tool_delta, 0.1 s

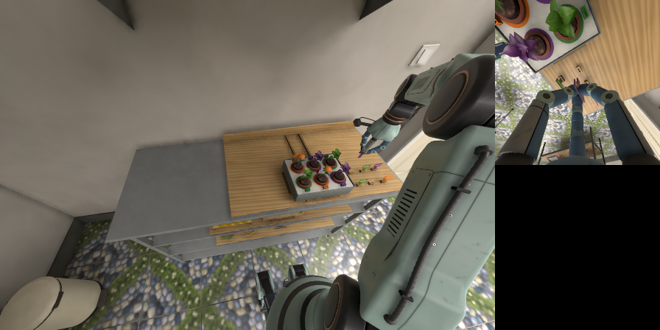R 480 494 457, -1 100 0, 77 0 64, 0, tips 0 -6 146, 8 5 147, -7 4 146. Base. Camera 668, 0 79 61, 100 0 0

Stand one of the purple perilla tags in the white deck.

R529478466499501499500t500511494i485489490m513493491 B500500500
